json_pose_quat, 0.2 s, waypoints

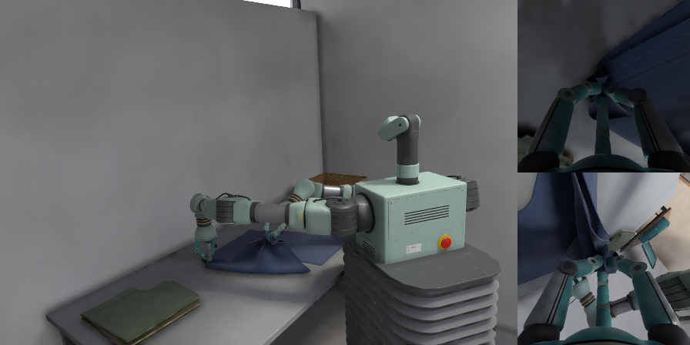R 369 356 917, -31 76 -58, -44 42 79, 1, tips 0 -8 146, 5 7 145, -9 4 145. L 521 591 797, 1 0 -100, 60 -80 0, 3, tips 0 7 146, 9 -7 146, -8 -8 146. Base. Camera -935 691 1492, 95 -22 -24, -25 -96 -8
{"right": {"position": [0.369, 0.356, 0.917], "rotation": [0.030, 0.279, -0.843, -0.459], "gripper": 0.001, "thumb": [0.000, -0.008, 0.146], "index": [0.005, 0.007, 0.145], "middle": [-0.009, 0.004, 0.145]}, "left": {"position": [0.521, 0.591, 0.797], "rotation": [0.002, 0.949, 0.316, 0.003], "gripper": 0.003, "thumb": [0.000, 0.007, 0.146], "index": [0.009, -0.007, 0.146], "middle": [-0.008, -0.008, 0.146]}, "base": [0.000, 0.000, 0.000]}

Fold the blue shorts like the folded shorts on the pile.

{"right": {"position": [0.367, 0.355, 0.920], "gripper": 0.042, "thumb": [0.000, 0.024, 0.122], "index": [-0.029, -0.017, 0.109], "middle": [0.027, -0.015, 0.109]}, "left": {"position": [0.521, 0.590, 0.799], "rotation": [-0.007, 0.949, 0.316, -0.002], "gripper": 0.045, "thumb": [0.000, -0.026, 0.120], "index": [-0.027, 0.016, 0.108], "middle": [0.029, 0.017, 0.108]}}
